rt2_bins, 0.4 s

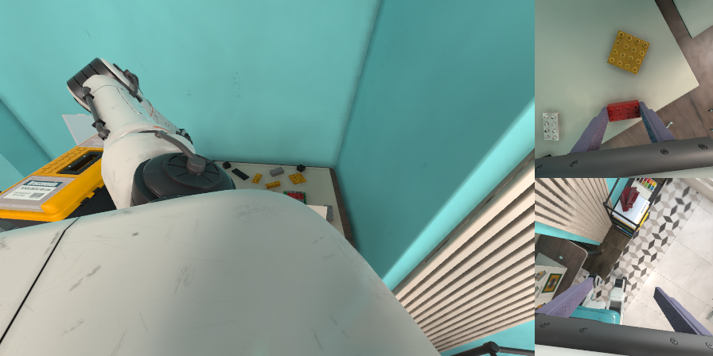R 343 -144 419, 0 0 -100, 0 -100 0, 128. L -25 732 31, 0 0 -100, -74 -68 0, 62. Base. Head 73 40. Camera 94 82 607, 22 74 -64, 96 -29 0

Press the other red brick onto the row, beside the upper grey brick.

0 128 128 128 128 128 128 0 172 101 156 128 128 91 150 128 128 128 128 128
